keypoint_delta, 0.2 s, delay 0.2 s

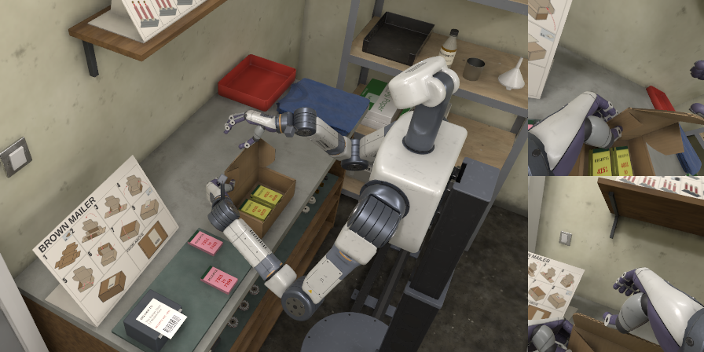R -34 1038 1240, -67 73 -15, -71 -57 41, 50, tips 17 19 124, 21 84 125, 4 84 125, -12 84 121, -27 87 109. L -48 1182 1195, 52 30 80, 86 -24 -46, 2, tips 14 -42 122, 21 -57 124, 4 -61 123, -13 -65 120, -28 -67 109. Base. Camera 1346, 4 69 72, 100 -5 0

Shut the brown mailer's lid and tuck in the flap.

R482538521587500427536545457t496482499i500500500m500500500r500500500 L498502502496502502504501497t508480491i500509496m500508496r501503500l500502500
